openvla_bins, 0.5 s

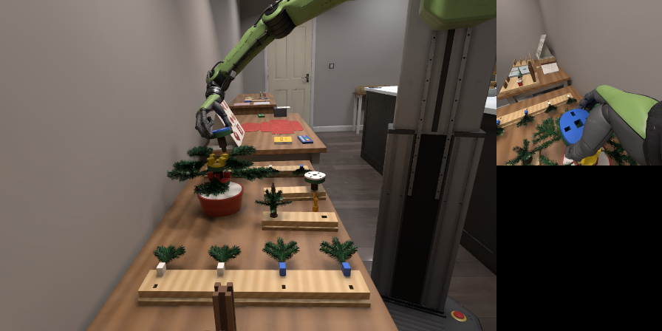R -92 -107 872, 43 89 -14, -73 25 -63, 68, tips 14 4 124, 24 87 126, 6 87 125, -10 43 56. Base. Camera 1170, -5 -94 -32

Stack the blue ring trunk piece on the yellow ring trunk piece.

92 131 137 145 132 164 141 129 129 129 128 128 128 128 128 128 128 128 128 128 128 128
